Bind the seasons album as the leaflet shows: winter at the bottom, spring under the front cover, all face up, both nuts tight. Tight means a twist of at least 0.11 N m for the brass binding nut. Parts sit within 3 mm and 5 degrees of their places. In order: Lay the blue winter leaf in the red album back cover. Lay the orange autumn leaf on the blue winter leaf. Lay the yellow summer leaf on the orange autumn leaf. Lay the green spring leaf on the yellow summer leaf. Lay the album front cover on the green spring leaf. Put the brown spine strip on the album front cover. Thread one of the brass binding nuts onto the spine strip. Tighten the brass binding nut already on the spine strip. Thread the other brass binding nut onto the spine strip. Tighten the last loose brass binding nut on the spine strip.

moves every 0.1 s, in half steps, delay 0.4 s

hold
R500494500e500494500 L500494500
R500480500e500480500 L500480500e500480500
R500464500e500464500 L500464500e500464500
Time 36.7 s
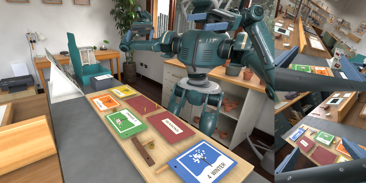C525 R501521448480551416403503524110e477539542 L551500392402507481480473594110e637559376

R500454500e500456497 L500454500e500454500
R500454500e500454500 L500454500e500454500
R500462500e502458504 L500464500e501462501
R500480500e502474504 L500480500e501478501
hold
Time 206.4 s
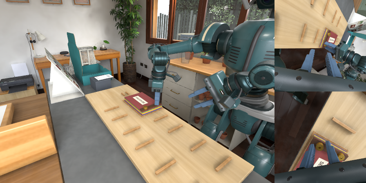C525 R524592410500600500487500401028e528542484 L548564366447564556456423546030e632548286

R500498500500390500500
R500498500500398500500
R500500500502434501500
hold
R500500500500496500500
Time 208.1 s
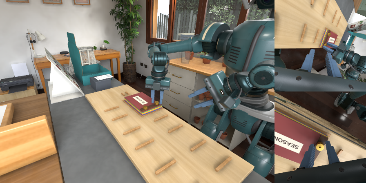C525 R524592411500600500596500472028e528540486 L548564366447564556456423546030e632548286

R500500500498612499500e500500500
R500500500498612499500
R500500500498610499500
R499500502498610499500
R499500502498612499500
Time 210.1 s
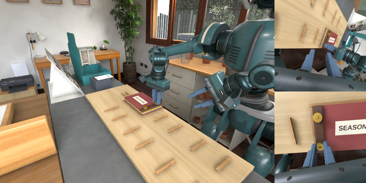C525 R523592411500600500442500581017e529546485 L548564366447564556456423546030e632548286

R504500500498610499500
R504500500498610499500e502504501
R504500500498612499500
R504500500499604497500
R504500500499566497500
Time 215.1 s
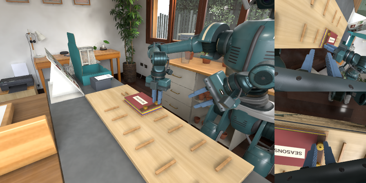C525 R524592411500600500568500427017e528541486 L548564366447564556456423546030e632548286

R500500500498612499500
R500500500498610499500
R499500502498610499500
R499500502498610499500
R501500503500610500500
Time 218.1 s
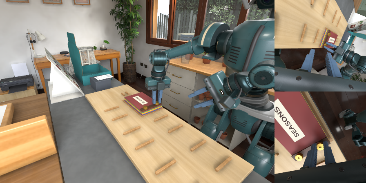C525 R524592411500600500596500528021e531551484 L548564366447564556456423546030e632548286

R500500500502388501500
R499500502501388503500
R500500500500388500500
R500500500500390500500
R500498500500390500500
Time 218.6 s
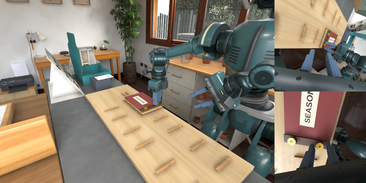C525 R524592411500600500546500589028e530549484 L548564366447564556456423546030e632548286

R500500500501388503500e495484502
R500500500501390503500
R500500500502388501500
R500500500500388500500
R500500500500388500500
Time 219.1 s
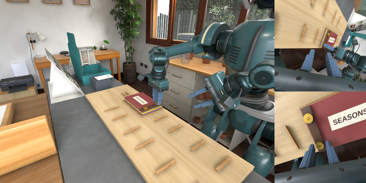C525 R524592411500600500440500580028e529546485 L548564366447564556456423546030e632548286

R500500500502388501500
R500500500502390501500
R500500500500388500500
R500500500500388500500
R500498500502390501500
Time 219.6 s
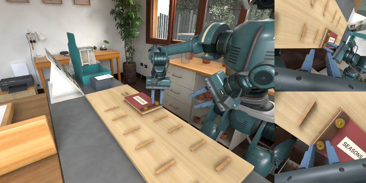C525 R524592411500600500400500500028e529544485 L548564366447564556456423546030e632548286

R500498500502390501500
R500500500502390501500
R500502500500388500500
R500500500500388500500
R498500499502388501500
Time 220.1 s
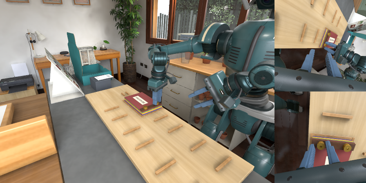C525 R524592411500600500456500410028e528542485 L548564366447564556456423546030e632548286

R500500500502388501500
R500500500502388501500e497488501
R499500502500390500500
R500500500500396500500
R500500500502434501500
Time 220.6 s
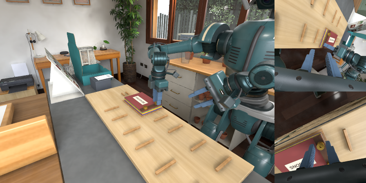C525 R524592411500600500546500411028e528541485 L548564366447564556456423546030e632548286

hold
R500500500500496500500
hold
hold
R500500500500546500471
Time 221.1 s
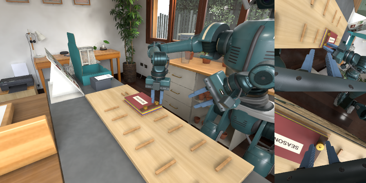C525 R524592411500600500596500471028e527539485 L548564366447564556456423546030e632548286

R500500500500592500500
R500500500498610499500
R500500500498612499500
R500500500498612499500
R500500500498612499500
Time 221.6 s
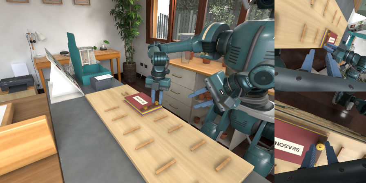C525 R524592411500600500582500443018e528540485 L548564366447564556456423546030e632548286

R500500500498612499500
R499500502498612499500
R499500502498612499500e501500498
R499500502500610500500
R499500502500610500500
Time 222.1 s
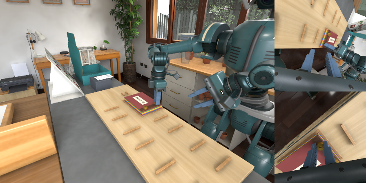C525 R524592411500600500504500400017e528541485 L548564365447564556456423546030e632548286

R501500503498612499500
R501500503498610499500
R501500503499612497500
R501500503501612498500
R503500503501612498500
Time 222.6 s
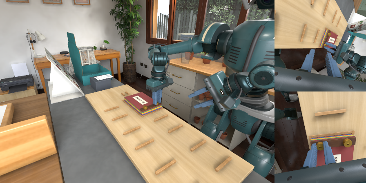C525 R524592411500600500412500453017e528543485 L548564365447564556456423546030e632548286

R503500503501610498500
R503500503501610498500
R505500504499610497500e502500501
R506500502499610497500
R506500502499610497500
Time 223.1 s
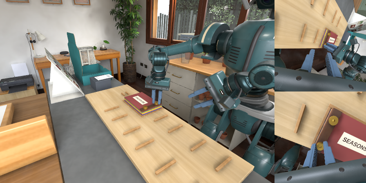C525 R523592411500600500410500543017e529545485 L548564365447564556456423546030e632548286

R506500502499612497500
R506500502499612497500
R506500500499610497500
R504500500499610497500
R504500500499610497500
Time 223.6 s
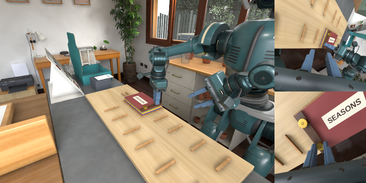C525 R523592411499600500488500599017e529546485 L548564366447564556456423546030e632548286

R504500500499612497500
R504500500498604499500
R505500498498564499500
R503500497498524499500
hold
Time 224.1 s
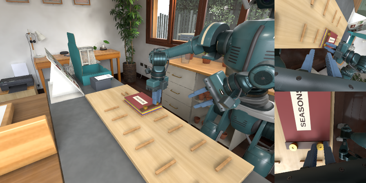C525 R523592411500600501585500553017e530550484 L548564366447564556456423546030e632548286

R503500499
R503500499500496500511
R503500499500466500500
R500500500500424500500
R500500500500398500500
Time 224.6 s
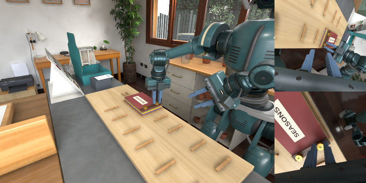C525 R523592411500600500597500526017e531551484 L548564366447564556456423546030e632548286

R500498500500390500500
R500498500502388501500
R499500502502388501500
R500500500502390501500e494484504
R500500500500390500500
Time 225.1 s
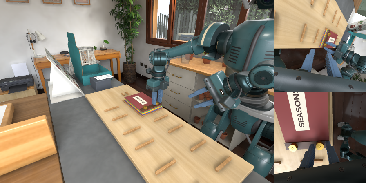C525 R524592411500600500560500580028e530549484 L548564366447564556456423546030e632548286

R500500500500390500500
R500500500502390501500
R500500500499388502500
R498500499500390500500
R499500502502390501500
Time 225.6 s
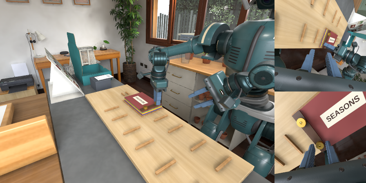C525 R524592411500600500463500593028e529546485 L548564365447564556456423546030e632548286

R500500500502390501500
R500500500500388500500
R500500500500388500500
R500500500500390500500
R500500500502390501500
